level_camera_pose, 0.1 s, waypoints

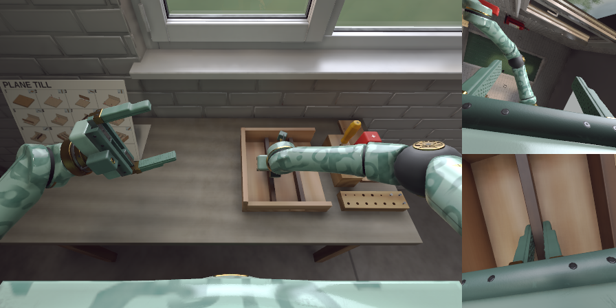R 140 666 409, 0 90 43, 100 0 -1, 14. L -133 298 251, 96 -12 25, -16 -98 14, 110. Base. Head 0 55. Camera 703, 0 82 57, 100 0 0
R535667352500590543600500499014 L467575313596488525484402514110 B500500500 E500500

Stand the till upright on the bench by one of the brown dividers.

R535667352500591542600500499000 L467574313596489525485402514110 B499501500 E495502
